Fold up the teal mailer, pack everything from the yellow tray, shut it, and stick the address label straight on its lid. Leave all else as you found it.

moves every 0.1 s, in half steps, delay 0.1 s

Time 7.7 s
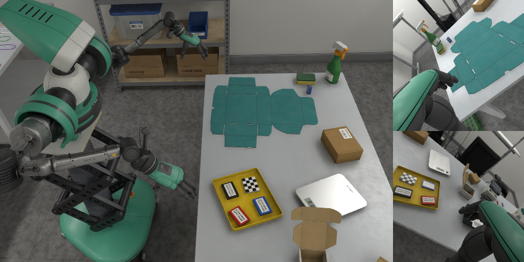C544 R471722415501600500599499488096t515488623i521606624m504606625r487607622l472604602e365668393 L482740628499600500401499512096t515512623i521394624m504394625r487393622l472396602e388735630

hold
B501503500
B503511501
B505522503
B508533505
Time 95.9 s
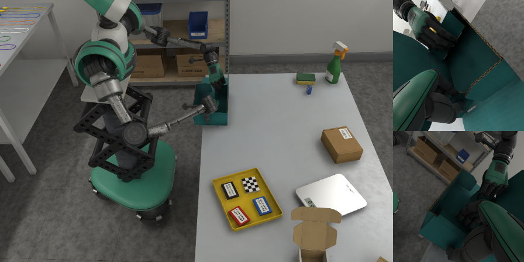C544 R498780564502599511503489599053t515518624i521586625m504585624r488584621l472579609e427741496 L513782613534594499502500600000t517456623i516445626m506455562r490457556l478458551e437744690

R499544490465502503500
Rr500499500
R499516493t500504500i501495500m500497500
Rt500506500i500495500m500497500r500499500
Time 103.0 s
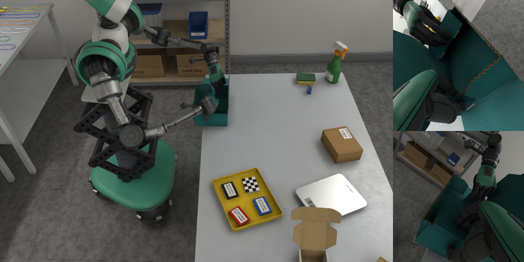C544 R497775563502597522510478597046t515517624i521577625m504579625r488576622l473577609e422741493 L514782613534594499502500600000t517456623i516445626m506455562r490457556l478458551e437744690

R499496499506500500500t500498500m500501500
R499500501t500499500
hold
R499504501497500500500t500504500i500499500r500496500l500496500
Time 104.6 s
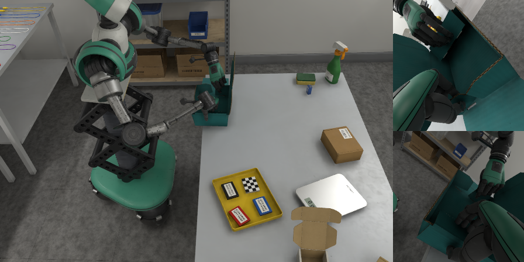C544 R497776563502599510510490599044t515519624i521576625m504578624r488574622l473575609e425740494 L514781613534594499502500600000t516456623i516445626m506455562r490457556l478458551e437743690

R486504500493506501500t500504500i500498500r500500499l499501500
R482502501493504501500t500499500i500501500m500500501r500503500l499504500
R483500502492504500500t500495500i500503500m500501500r500506500l500507500
R484498501493506498500
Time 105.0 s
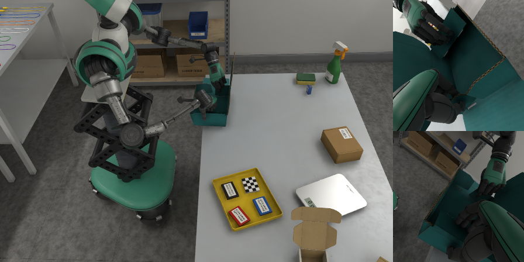C544 R495775563503600507513493599045t515518624i521577625m503580625r487576622l472578609e423740492 L514781613534594499502500600000t516456623i516445626m506455562r490457556l478458551e437743690

R484498501493508498500t500494500i501505500m501503500r500506500l500506500 L501506501
R483496502496510498500t500497500m501501500r500503500l500502500 L501512501
R480496502496514498500t500495500i500506500m501505500r500505500l500504500 L501516501
R480498502494518497500t500498500i500502500m500502500r500502500l500502500 L503518500
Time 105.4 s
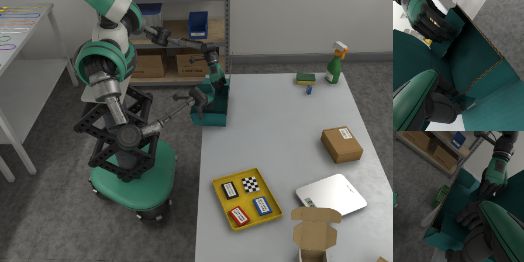C544 R491775563504600503519496598055t515512624i521582625m504583625r487582622l473584609e421739490 L514782613534594499502500600000t516456623i516445626m506455562r490457556l478458551e437744690

R480498502494522497500t500495500i500504500m500505500r500505500l501501500 L504520502
R479498504496524496500t500497500i500501500r500502500l500502500 L503522503
R480500505494526497500t500495500i500504500m500505500r500505500l500504499 L503522503
R481502506494530497500t500498500i500502500m500503500r500502500 L503522503
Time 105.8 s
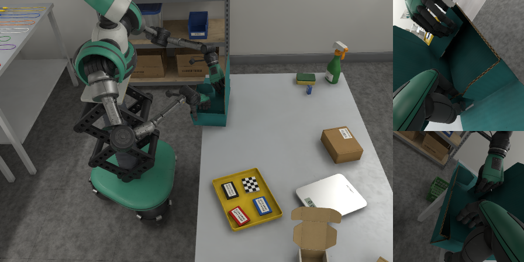C544 R487774564507600499534499594064t515508624i521586625m504589625r487586622l473587609e416738487 L514783613535594498502501600000t516456623i516445626m506455562r490457556l478458551e437744689

R483500511494538497500t501497500i500503500m500503500r500503500
R484500515493544496500t501500500i500500501m500499500r500500499
R489500518494542497500i500499500
R495500518496538498500t500503500i500496500r500498500l500498501
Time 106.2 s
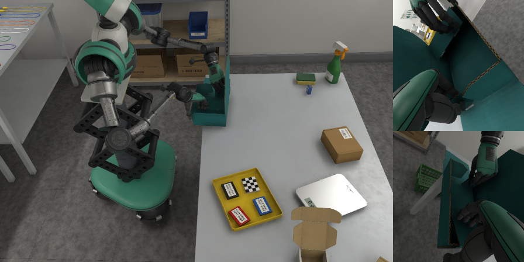C544 R483774566509599492559501581070t515506624i521589626m504592625r487589621l473590608e411739486 L514783612535594498502501600000t516456623i516445626m506455562r490457556l478458551e437744689

R501500516496530498500i500497500m500495500r500497500
R502500514494522500500t500504500i500496500m500495500r500495500l500495501
R505500511496514501500t500503500m500495500
R508500509499510501500t500505500i500496500m500495500r500496500l500497500
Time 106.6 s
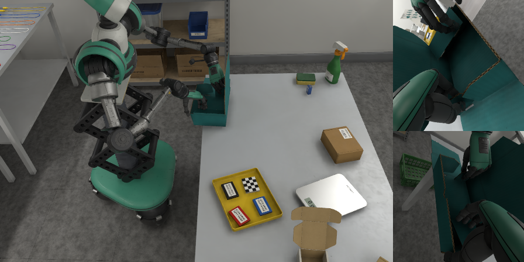C544 R482774569508599488573503568062t515509624i521584625m504588625r487584621l473586610e412744491 L514783612535594498502501600000t516456623i516445626m506455562r490457556l478458551e437744689

R510502505501504501500m500495500l500498499
R508502503503498503500t500505500i500496500m500495500r500496500l500497500
R510500502t499499500m500495500l499497500
R511500503501496501500i500495500m500495500r500495500l499496500
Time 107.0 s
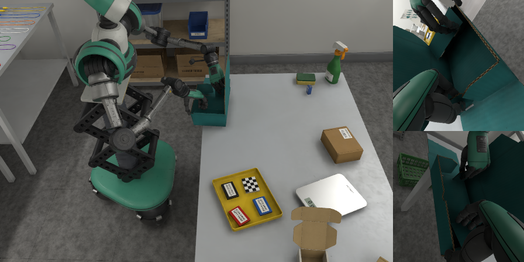C544 R483773570506599489575503567054t516512624i521580625m504583625r487580621l473583609e413745493 L514783612535594498502501600000t516456623i516445626m506455562r490457556l478458551e437744689

R511502503501496501500m500495500
R510502502503496503500t500508500m500499500r500496500l500496500
Rt501525496i500491498m500497499
Rt503539491i499484496m500493498
